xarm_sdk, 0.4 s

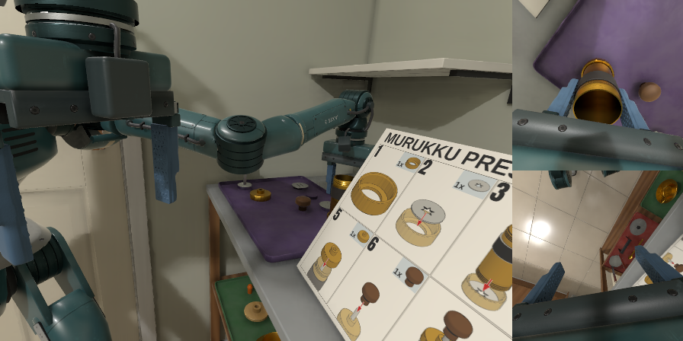R 416 14 230, 0 0 -100, 0 100 0, 110. L 467 570 89, 0 0 -100, -99 12 0, 59. Camera 628 -105 330, -50 82 -28, 85 53 3
right.set_servo_cartesian([416.1, 14.1, 230.0, 180.0, 0.0, 180.0])
right.set_gripper_position(850)
left.set_servo_cartesian([466.9, 569.8, 88.9, -179.9, 0.0, -97.0])
left.set_gripper_position(456)

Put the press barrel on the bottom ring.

right.set_servo_cartesian([416.3, 14.6, 229.9, 180.0, 0.0, 180.0])
left.set_servo_cartesian([466.2, 570.2, 87.9, -179.9, 0.0, -97.8])
left.set_gripper_position(549)
